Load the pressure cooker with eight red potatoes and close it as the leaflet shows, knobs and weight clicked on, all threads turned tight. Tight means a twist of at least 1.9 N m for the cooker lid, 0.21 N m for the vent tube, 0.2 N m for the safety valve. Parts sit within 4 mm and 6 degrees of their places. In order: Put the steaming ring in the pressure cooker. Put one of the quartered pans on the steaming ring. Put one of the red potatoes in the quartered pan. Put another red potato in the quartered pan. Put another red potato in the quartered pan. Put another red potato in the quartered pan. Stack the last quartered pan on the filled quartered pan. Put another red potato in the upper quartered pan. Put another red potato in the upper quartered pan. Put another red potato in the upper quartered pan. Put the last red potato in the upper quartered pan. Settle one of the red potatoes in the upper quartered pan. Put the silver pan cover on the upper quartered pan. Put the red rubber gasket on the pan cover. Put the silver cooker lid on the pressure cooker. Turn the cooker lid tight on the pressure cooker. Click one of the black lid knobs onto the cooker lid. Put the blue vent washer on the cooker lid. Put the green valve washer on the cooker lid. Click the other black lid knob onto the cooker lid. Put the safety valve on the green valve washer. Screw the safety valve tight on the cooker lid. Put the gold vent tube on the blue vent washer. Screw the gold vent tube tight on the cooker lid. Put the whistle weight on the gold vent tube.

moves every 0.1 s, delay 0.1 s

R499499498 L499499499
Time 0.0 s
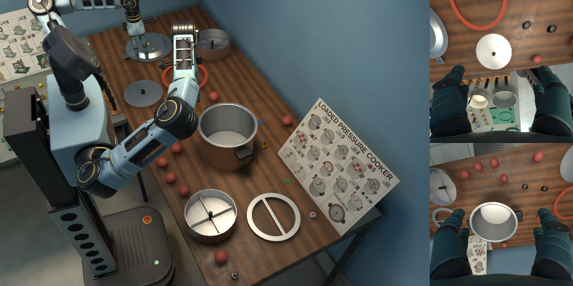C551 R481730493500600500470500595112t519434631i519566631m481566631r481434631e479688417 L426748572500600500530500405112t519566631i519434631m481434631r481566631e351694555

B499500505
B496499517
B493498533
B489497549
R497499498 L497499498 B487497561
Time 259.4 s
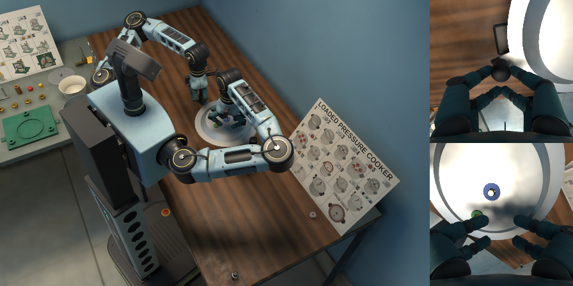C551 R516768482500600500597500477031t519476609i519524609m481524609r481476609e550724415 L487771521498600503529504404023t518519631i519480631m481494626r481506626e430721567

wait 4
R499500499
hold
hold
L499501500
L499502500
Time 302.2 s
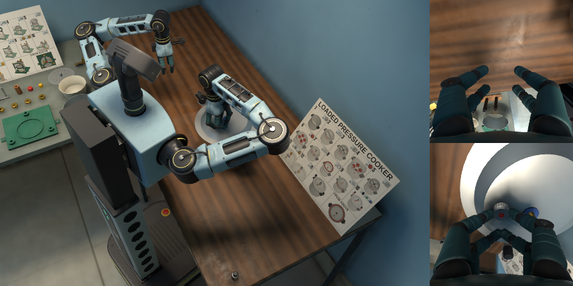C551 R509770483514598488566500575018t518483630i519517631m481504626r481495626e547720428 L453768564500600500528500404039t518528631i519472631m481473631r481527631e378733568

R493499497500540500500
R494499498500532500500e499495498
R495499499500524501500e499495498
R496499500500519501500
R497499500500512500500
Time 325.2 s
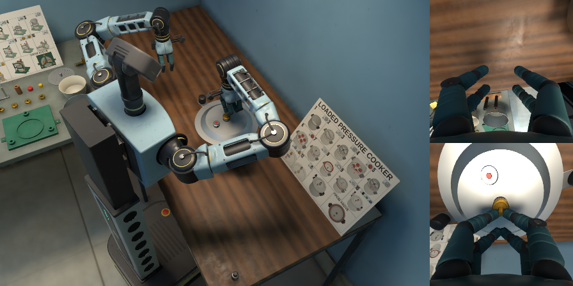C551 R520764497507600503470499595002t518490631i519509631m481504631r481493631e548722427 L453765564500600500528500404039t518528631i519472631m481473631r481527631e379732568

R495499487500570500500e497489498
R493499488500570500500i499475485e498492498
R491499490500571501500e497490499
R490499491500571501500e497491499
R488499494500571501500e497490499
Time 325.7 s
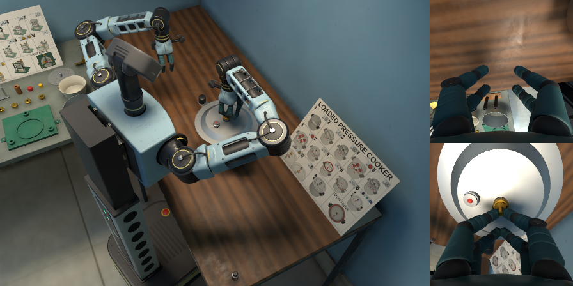C551 R519764492507600495564499577002t518490630i519509631m481504631r481493631e547718425 L453765564500600500528500404039t518528631i519472631m481473631r481527631e379732568

R488499496500571501500e496490499
R488499498500565500500i499475485
R490499500500554500500i499475486
R493499501500538500500i499475485
Ri499475485
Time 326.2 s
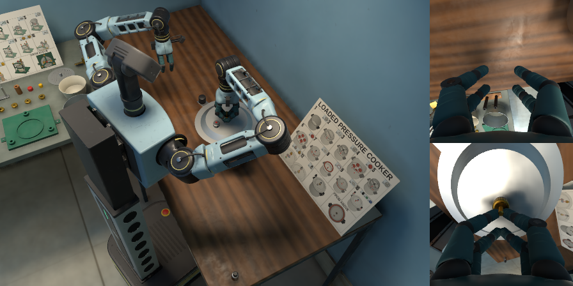C551 R515764490500600492600499492002t518491630i519509631m481504631r481493631e546714425 L452765564500600500528500404039t518528631i519472631m481473631r481527631e379732568

Ri499475485
Ri498475485
R499499500i498475485
Ri498475485
Rt501512495i499480490m500482490r500518490
Rt500504498i500493497m500494497r500506497
R499498500t500499500i500501500m500501500r500499500
Rt500497500i500503500m500503500r500497500
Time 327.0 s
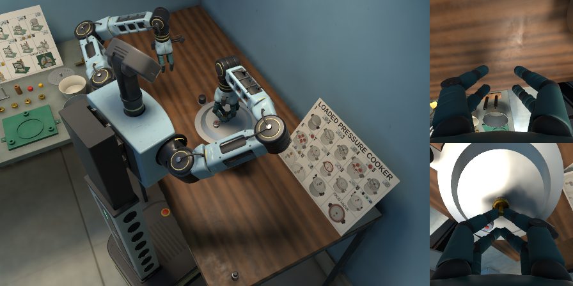C551 R514764490498600492597500474003t518490631i519509631m481504631r481493631e546713424 L452765564500600500528500404039t518528631i519472631m481473631r481527631e379732568

R499498500500498500500t500495500i500505500m500505500r500495500
R501499499500489500500t501492500i500507499m500511500r500492500
R503501498500476500500t501495500
R506501498500459500500t501498500i500503499
R508501499500444500500i500501500e503508502
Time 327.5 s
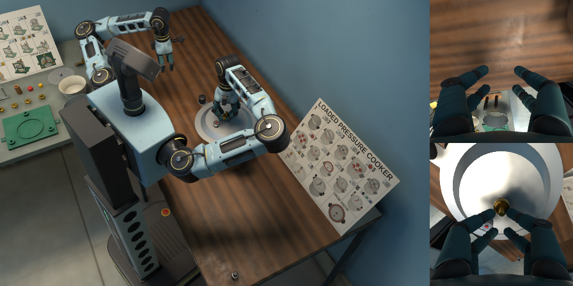C551 R515764491499600492599500484018t518482631i519516631m481513631r481485631e546714425 L452765564500600500528500404039t518528631i519472631m481473631r481527631e379732568

R509500501500435500500e503508502
R509500503500431500500e503509502
R508500505500430500500e502508503
R507500506500429500500
R505499508500429500500
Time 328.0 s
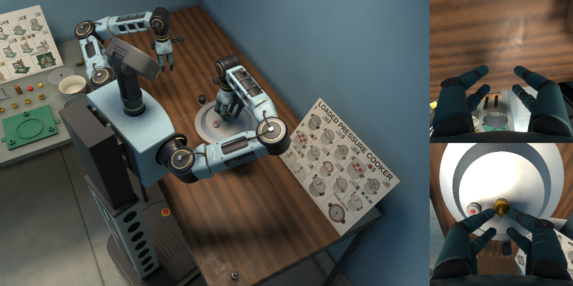C551 R518764492505600494575500566019t519483631i519518631m481517631r481483631e547717425 L452765564500600500528500404039t518528631i519472631m481473631r481527631e379732568

R503499509500429500500
R501500509500430500500e502509504
R499500509500430500500e502508503
R497500509501430500500e502508502
R495500508501429500500e501509504
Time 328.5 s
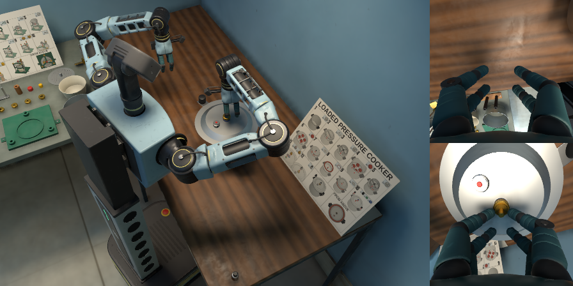C551 R520764496507600501484500599019t519483631i519518631m481517631r481483631e548721427 L452765564500600500528500404039t518528631i519472631m481473631r481527631e379732568

R493500507501429499500e502510502
R492500505500429499500e501509504
R490499503500430499500
R490499502500430500500
R489499499500430500500
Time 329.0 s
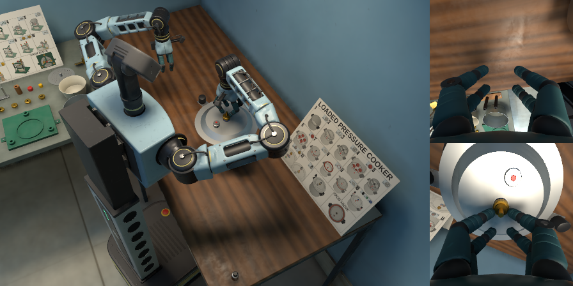C551 R517764499503600507408500538019t519483631i519518631m481517631r481483631e549725428 L452765564500600500528500404039t518528631i519472631m481473631r481527631e379732568

R490500497500430500500e501510503
R490500495500429500500e501509503
R491500494500429500500e501508502
R492500492500429500500
R493500491500430500500
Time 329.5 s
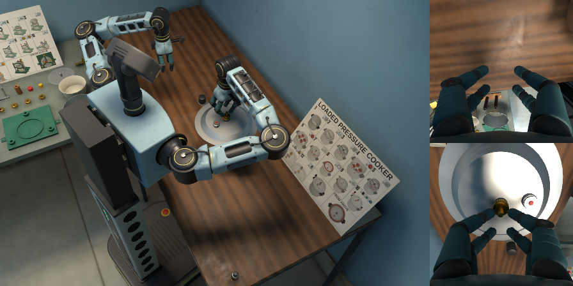C551 R513764499495600506418500442019t519483631i519518631m481517631r481483631e549729429 L452765564500600500528500404039t518528631i519472631m481473631r481527631e379732568

R495500489500430500500
R497500489500432500500e500509504
R499500490500441500500e500505502
R500499492500453500500
R500499494500471500500
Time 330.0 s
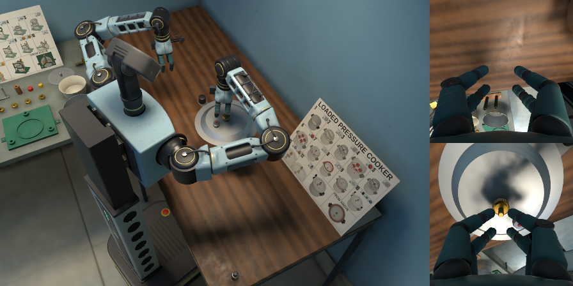C551 R511764495492600500502500400019t519483631i519518631m481517631r481483631e549733431 L452765564500600500528500404039t518528631i519472631m481473631r481527631e379732568

hold
hold
hold
hold
Rt500504500i500495500m500495500r500505500
hold
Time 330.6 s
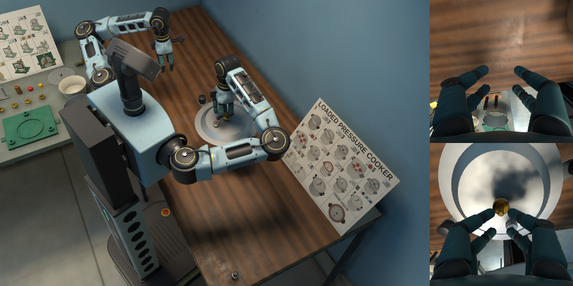C551 R511764494492600498527500404019t519483631i519518631m481517631r481483631e549733431 L452765564500600500528500404039t518528631i519472631m481473631r481527631e379732568

Rt500504500i500495500m500495500r500505500
Rt500504500i500495500m500495500r500505500
Rt500504500i500495500m500495500r500505500
Rt500504500i500495500m500495500r500505500
Rt500499500i500500499m500495500r500505500
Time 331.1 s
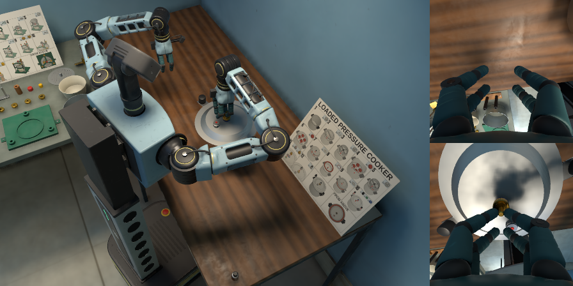C551 R511764494492600498527500404007t519488631i519511631m481510631r481490631e549733431 L452765564500600500528500404039t518528631i519472631m481473631r481527631e379732568

Rt500503499i500495498m500496498r500504498
Rt500509496i500485493m500487493r500512493
Rt500516493i500477488m500479488r500521488
R500500499500501500500t500516492i500475486m500478486r500522486
R500500501500511500500t500516492r500522487
R500500503501524500500m500478487
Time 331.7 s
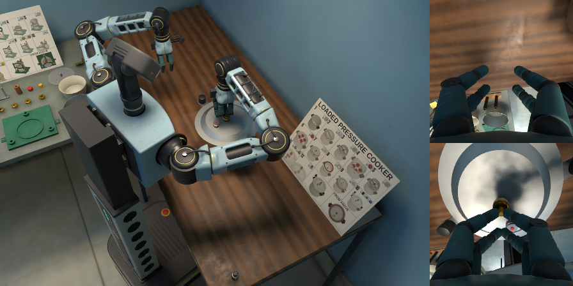C551 R511764494492600498526500404003t519490630i519509631m481505630r481495630e549733431 L452765564500600500528500404039t518528631i519472631m481473631r481527631e379732568

R500499505501542500500
R501499507501556500500i500475486e500493497
R503500508500565500500e500490496
R505500508500569500500
R507499507500571500500
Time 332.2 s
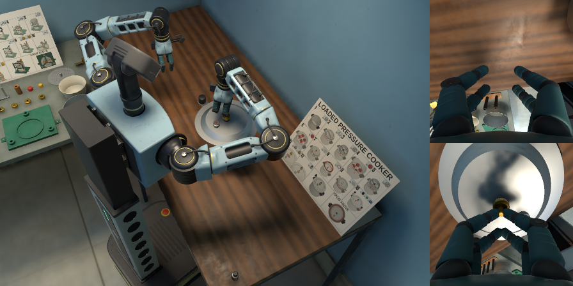C551 R511764497493600503461500408002t519490630i519509631m481505630r481495630e549732430 L452765564500600500528500404039t518528631i519472631m481473631r481527631e379732568

R508499506500571500500
R509499503501571500500
R510500501501571500500e499490496
R510500499501571500500e499488495
R510499497500571500500e499489496
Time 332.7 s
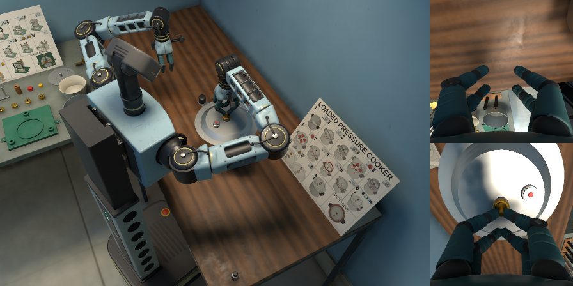C551 R515764500499600508401500485002t518490630i519509631m481505630r481495630e549728429 L452765564500600500528500404039t518528631i519472631m481473631r481527631e379732568

R510499495500570500500e498489498
R509500493500570500500e498490498
R507499491500570500500e498490498
R506500489500571500500e498491498
R504499488500571500500e498491498
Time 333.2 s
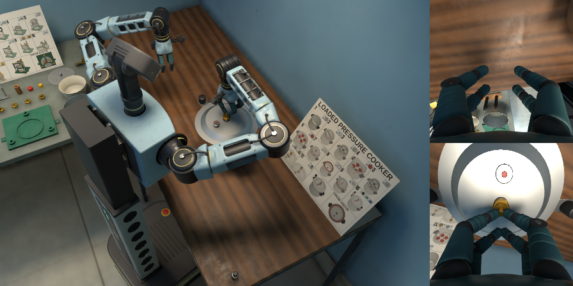C551 R519764498506600505434500575002t518490630i519509631m481505630r481495630e549724427 L452765564500600500528500404039t518528631i519472631m481473631r481527631e379732568

R502500488500571500500e498491498
R500499488500570500500e498491498
R497500488500570500500e498491498
R495499488500570501500e498491497
R493500489500571501500e497491499
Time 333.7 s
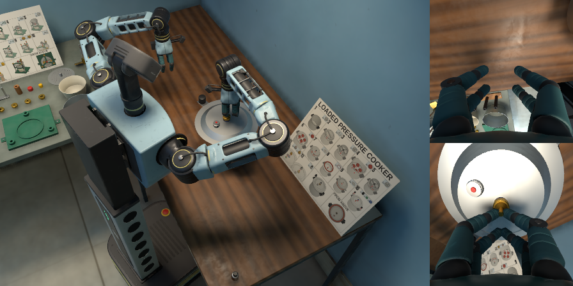C551 R520764494508600498529500596002t518490630i519509631m481505630r481495630e548720426 L453765564500600500528500404039t518528631i519472631m481473631r481527631e379732568

R491499491500571501500e497491498
R490500492500571500500e497491499
R489499495500570500500e497491499
R489500497500568500500e497491499
R490499499500559500500
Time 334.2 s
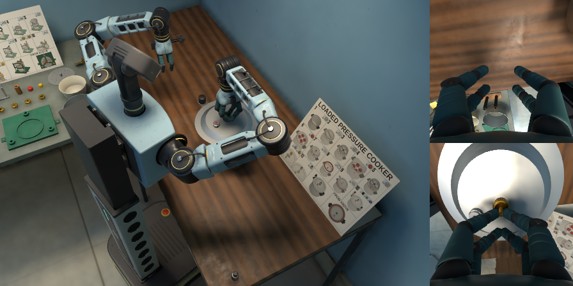C551 R517764490502600493597500526002t518491630i519509631m481505630r481495630e547716425 L452765564500600500528500404039t518528631i519472631m481473631r481527631e379732568

R492500499500547500500
R495499500500529500500
hold
R499499500500505501500
hold
